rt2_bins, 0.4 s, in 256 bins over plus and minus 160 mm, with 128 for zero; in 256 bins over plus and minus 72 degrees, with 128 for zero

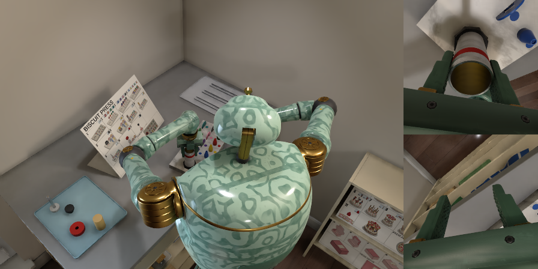R 366 -225 105, 1 0 -100, -6 100 0, 58. L 453 6 106, 0 0 -100, -24 -97 0, 46. Base. Camera -416 314 1215, 63 -26 -73, -37 -93 2

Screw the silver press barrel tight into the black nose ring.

0 128 128 128 128 128 128 121 129 129 128 128 128 45 166 128 128 128
